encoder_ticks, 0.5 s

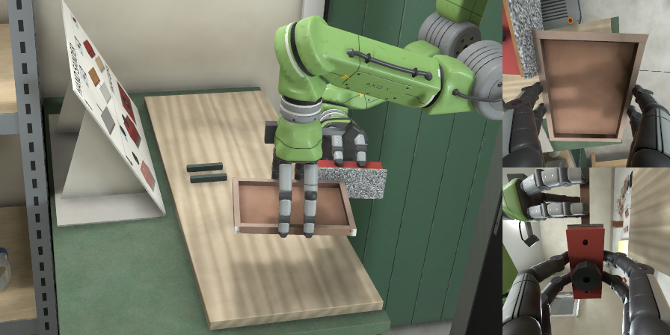R joints -18 -25 24 83 114 -72 100, 375 131 158, 18 98 -1, 0 -1 -100, 39, tips 18 -27 145, 18 28 146, -18 28 146, -18 -27 145. L joints 0 -20 81 48 126 140 25, 492 202 165, 0 1 -100, 19 98 1, 126, tips 18 74 146, 18 -70 147, -18 -71 147, -18 74 146. Torso joints 827. Base. Camera 849 1221 870, -23 -82 -52, -97 24 6
1838,1762,2321,2988,3351,1227,3186,39,18,-27,145,18,28,146,-18,28,146,-18,-27,145,2052,1819,2966,2598,3479,3638,2329,126,18,74,146,18,-70,147,-18,-71,147,-18,74,146,827,0,0,2048

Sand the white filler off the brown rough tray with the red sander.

1845,1779,2322,2973,3350,1215,3196,24,18,7,130,18,-20,120,-18,-21,119,-18,19,120,2049,1824,2961,2598,3480,3640,2344,114,19,37,151,17,-6,145,-19,-6,145,-19,-1,142,827,0,0,2048
